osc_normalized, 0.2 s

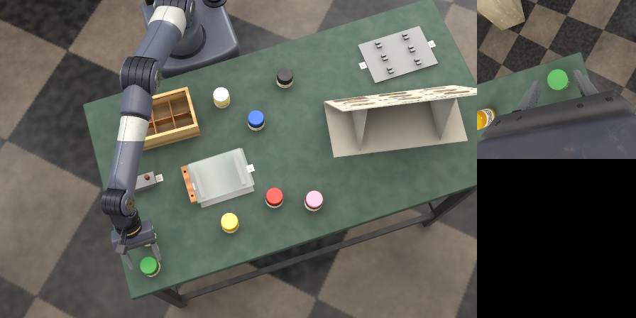R 770 -302 92, 56 -1 -83, -1 -100 0, 68. Base. Camera 1105 -55 1652, -32 6 -94, 31 95 -5

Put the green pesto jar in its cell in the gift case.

[-0.006, 0.005, -0.109, 0.000, 0.000, 0.000, -0.23, 0.000, 0.000, 0.000]
